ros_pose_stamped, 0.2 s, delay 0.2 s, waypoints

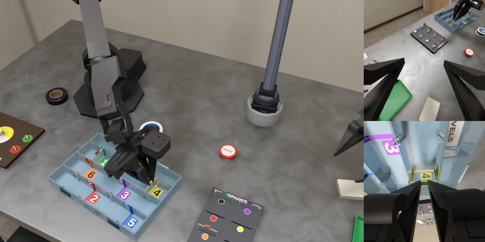R 350 -214 48, 10 39 -92, -96 26 1, 11. L 281 190 174, 44 -62 -64, -81 -58 0, 66. Camera 796 23 728, -67 -23 -70, -31 95 -1
right_pose: {position: {x: 0.3500, y: -0.2136, z: 0.0479}, orientation: {x: -0.593, y: 0.779, z: 0.128, w: 0.160}}
right_gripper: {position: 0.0109}
left_pose: {position: {x: 0.2813, y: 0.1895, z: 0.1737}, orientation: {x: 0.806, y: -0.413, z: 0.376, w: 0.195}}
left_gripper: {position: 0.0660}

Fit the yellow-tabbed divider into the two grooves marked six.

right_pose: {position: {x: 0.3502, y: -0.2139, z: 0.0557}, orientation: {x: -0.591, y: 0.775, z: 0.137, w: 0.177}}
right_gripper: {position: 0.0065}
left_pose: {position: {x: 0.2823, y: 0.1886, z: 0.1736}, orientation: {x: 0.802, y: -0.420, z: 0.377, w: 0.196}}
